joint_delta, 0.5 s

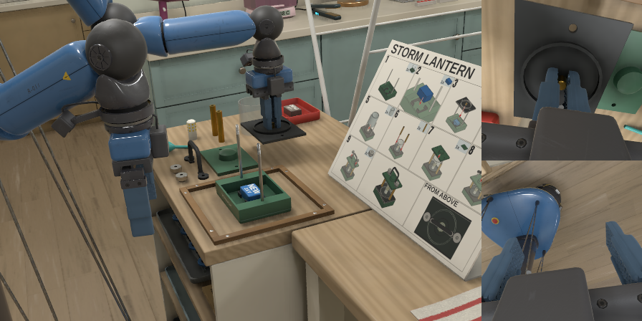R joints 27 -13 128 0 -114 -27, 312 -334 160, 1 -1 -100, 0 -100 1, 94. L joints -5 21 72 0 -93 -70, 564 176 76, 0 0 -100, -97 -26 0, 11. Torso joints 841. Base. Camera 404 -1068 539, 6 91 -40, 99 -10 -8

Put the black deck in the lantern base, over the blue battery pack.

L395486655501358605489 B500500500
